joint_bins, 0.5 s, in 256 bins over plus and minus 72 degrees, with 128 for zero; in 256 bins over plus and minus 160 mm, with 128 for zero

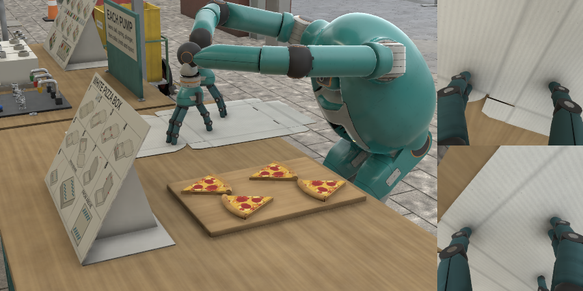R joints 131 54 -91 88 -75 81 101, 568 -94 17, 1 1 -100, -76 65 0, 126, tips 0 -76 145, 12 75 146, -12 74 147. L joints 126 34 -81 44 -83 91 -124, 680 82 17, 1 0 -100, -94 -33 0, 126, tips 0 76 145, 12 -74 147, -12 -74 146. Torso joints 303. Base. Camera 1320 1635 647, -40 -84 -37, -90 43 0

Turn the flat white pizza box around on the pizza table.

132 134 131 139 127 131 118 194 128 141 128 128 112 128 128 112 128 131 132 129 134 130 132 133 194 128 116 127 128 143 128 128 144 127 128 128 128 128
